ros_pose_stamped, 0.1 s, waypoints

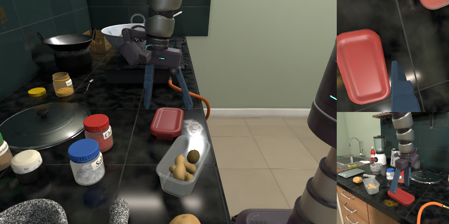R 663 -51 894, 15 5 -99, 98 -11 14, 116. Camera 595 580 1236, 1 -86 -51, -100 -1 0
pose: {position: {x: 0.6631, y: -0.0507, z: 0.8938}, orientation: {x: 0.742, y: 0.666, z: 0.070, w: 0.032}}
gripper: {position: 0.1155}

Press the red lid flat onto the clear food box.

pose: {position: {x: 0.6625, y: -0.0528, z: 0.8824}, orientation: {x: 0.742, y: 0.666, z: 0.069, w: 0.037}}
gripper: {position: 0.1160}
